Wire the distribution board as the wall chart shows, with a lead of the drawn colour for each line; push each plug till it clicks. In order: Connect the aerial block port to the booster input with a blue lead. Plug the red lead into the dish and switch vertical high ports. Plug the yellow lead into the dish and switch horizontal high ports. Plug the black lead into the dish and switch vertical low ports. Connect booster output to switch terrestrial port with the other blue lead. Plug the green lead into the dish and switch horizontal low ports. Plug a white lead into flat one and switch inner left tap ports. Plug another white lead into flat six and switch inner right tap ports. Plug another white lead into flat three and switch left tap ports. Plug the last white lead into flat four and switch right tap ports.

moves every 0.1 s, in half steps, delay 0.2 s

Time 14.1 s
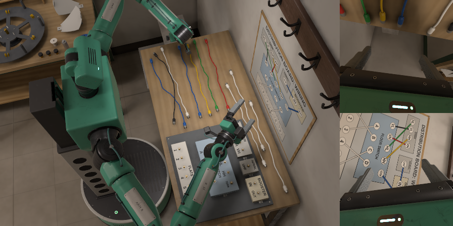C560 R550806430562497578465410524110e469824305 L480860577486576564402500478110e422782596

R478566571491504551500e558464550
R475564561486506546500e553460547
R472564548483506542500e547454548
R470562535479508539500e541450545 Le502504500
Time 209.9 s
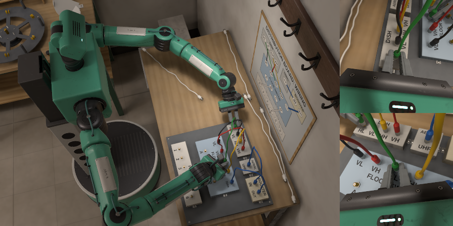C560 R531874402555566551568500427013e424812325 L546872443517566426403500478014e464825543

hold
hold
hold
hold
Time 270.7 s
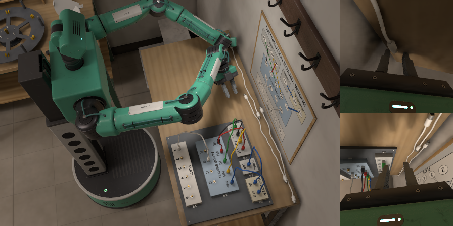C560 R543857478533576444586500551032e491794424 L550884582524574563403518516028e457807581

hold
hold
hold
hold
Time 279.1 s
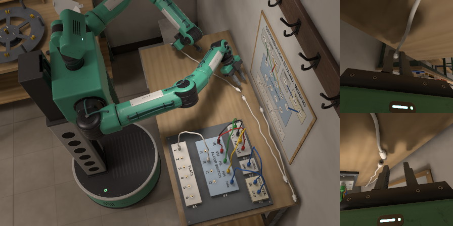C560 R559875508552575459562500578032e488809451 L472876576449575541438500422013e437797610

hold
hold
hold
hold
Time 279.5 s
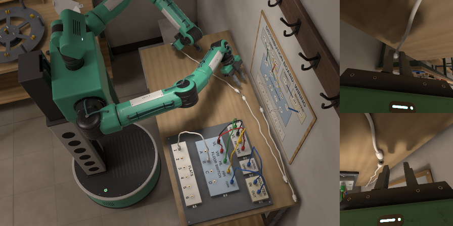C560 R559875508552575459562500578032e488808451 L472876576449575541438500422013e437797610

hold
hold
hold
hold
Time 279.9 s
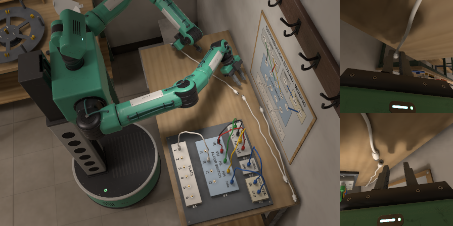C560 R559875508552575459562500578032e488808451 L472876576449575541438500422013e437797610

hold
hold
hold
hold
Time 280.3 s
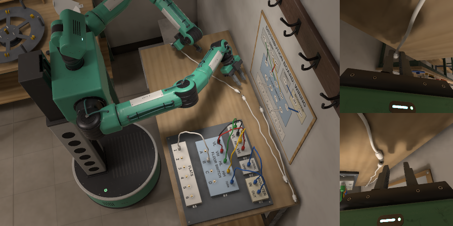C560 R559875508552575459562500578032e488809451 L472876576449575541438500422013e437797610

hold
hold
hold
hold
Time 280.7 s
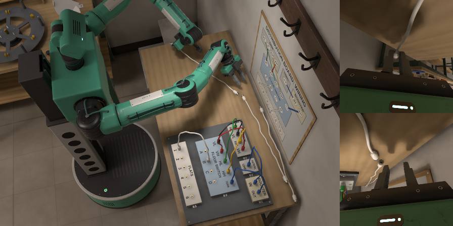C560 R559875508552575459562500578032e488809451 L472876576449575541438500422013e437797610

hold
hold
hold
hold
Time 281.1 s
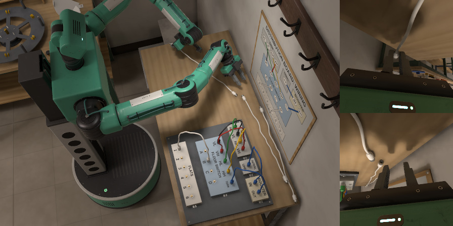C560 R559875508552575459562500578032e488809451 L472876576449575541438500422013e437797610

hold
hold
hold
hold
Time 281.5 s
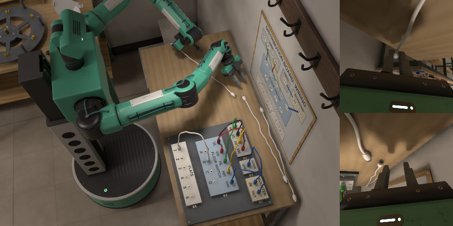C560 R559875508552575459562500578032e488809451 L472876576449575541438500422013e437797610

hold
hold
hold
hold
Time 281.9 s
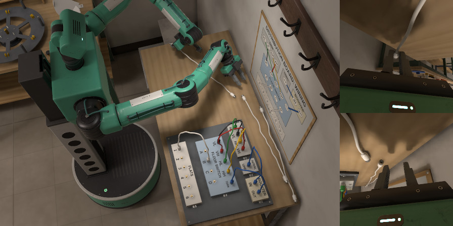C560 R559875508552575459562500578032e488809451 L472876576449575541438500422013e437797610

hold
hold
hold
hold
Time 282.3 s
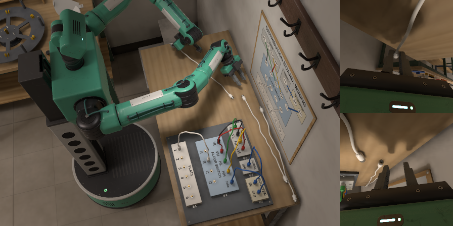C560 R559875508552575459562500578032e488809451 L472876576449575541438500422013e437797610

hold
hold
hold
hold
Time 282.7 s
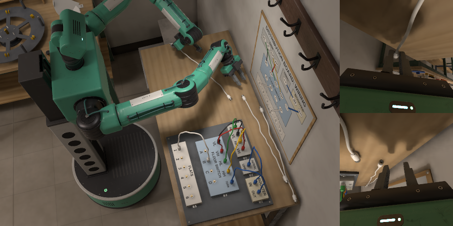C560 R559875508552575459562500578032e488809451 L472876576449575541438500422013e437797610

hold
hold
hold
hold
